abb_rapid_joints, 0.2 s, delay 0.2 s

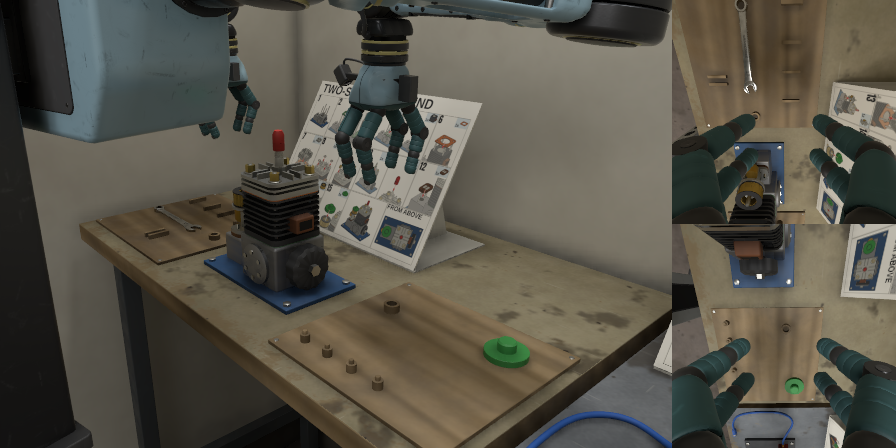R joints 79 48 -85 124 -98 91 -93, 379 -131 209, 0 1 -100, 98 -21 0, 59, tips 19 -38 131, 19 37 131, -19 38 131, -19 -38 131. L joints 96 58 -106 97 -88 79 25, 493 296 194, 0 0 -100, 98 -22 0, 51, tips 19 34 131, 19 -34 131, -19 -33 131, -19 34 131. Torso joints 841. Base. Camera -278 -561 412, 74 57 -34, 61 -79 0
T_ROB_R: MoveAbsJ [79.1,48.1,-85.1,123.9,-97.9,90.6,-92.7], vmax, fine, tool0;
T_ROB_R: g_MoveTo 59.1;
T_ROB_R: Set_thumb [19.0,-37.9,130.6];
T_ROB_R: Set_index [18.6,37.4,130.7];
T_ROB_R: Set_middle [-18.6,37.5,130.8];
T_ROB_R: Set_ring [-18.6,-37.6,130.9];
T_ROB_L: MoveAbsJ [96.0,58.4,-105.9,96.6,-88.1,78.9,24.8], vmax, fine, tool0;
T_ROB_L: g_MoveTo 51.1;
T_ROB_L: Set_thumb [18.6,33.5,131.4];
T_ROB_L: Set_index [18.6,-33.7,130.7];
T_ROB_L: Set_middle [-18.6,-33.4,130.6];
T_ROB_L: Set_ring [-18.6,33.7,130.8];
Set_torso [841.0];
Set_base [0.0,0.0,0.0];

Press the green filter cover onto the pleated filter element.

T_ROB_R: MoveAbsJ [69.0,66.6,-91.7,123.8,-109.1,77.4,-108.6], vmax, fine, tool0;
T_ROB_R: g_MoveTo 59.4;
T_ROB_R: Set_thumb [18.9,-38.1,130.6];
T_ROB_R: Set_index [18.6,37.7,130.7];
T_ROB_R: Set_middle [-18.6,37.8,130.9];
T_ROB_R: Set_ring [-18.6,-37.9,130.9];
T_ROB_L: MoveAbsJ [96.0,58.3,-105.9,96.5,-88.2,79.0,24.8], vmax, fine, tool0;
T_ROB_L: g_MoveTo 50.8;
T_ROB_L: Set_thumb [18.7,33.1,131.1];
T_ROB_L: Set_index [18.6,-34.0,130.7];
T_ROB_L: Set_middle [-18.6,-33.8,130.6];
T_ROB_L: Set_ring [-18.6,33.9,130.8];
Set_base [0.0,-0.1,0.0];
